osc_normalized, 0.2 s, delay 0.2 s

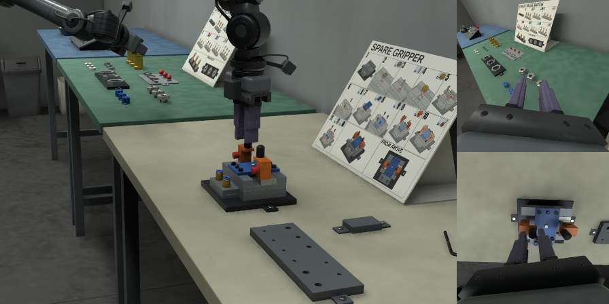R 553 -294 115, 0 -1 -100, 22 -97 1, 24. L 496 477 190, 57 72 -38, 66 -69 -32, 29. Base. Camera 91 -1489 455, 32 90 -28, 94 -33 2

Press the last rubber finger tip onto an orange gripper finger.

[-0.122, 0.086, 0.201, 0.000, 0.000, 0.000, 0.28, 0.000, 0.000, 0.000, 0.000, 0.000, 0.000, 0.39, 0.000, 0.000, 0.000]
